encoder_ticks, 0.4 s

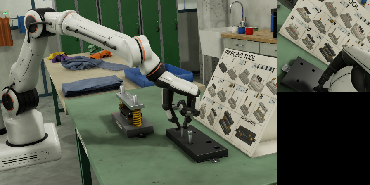R joints 52 28 81 20 57 -81, 565 -468 72, 0 0 -100, 100 -9 0, 0, tips 21 50 176, 23 78 178, 9 61 101, -14 57 90, -30 56 81. Torso joints 397. Base. Camera 129 -1501 469, 27 93 -24, 95 -30 -9
2641,2366,2973,2280,2699,1130,0,21,50,176,23,78,178,9,61,101,-14,57,90,-30,56,81,397,0,0,2048

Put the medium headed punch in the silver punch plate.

2641,2362,2969,2273,2707,1134,0,23,60,173,25,67,175,9,61,94,-14,58,83,-30,58,75,397,0,0,2048
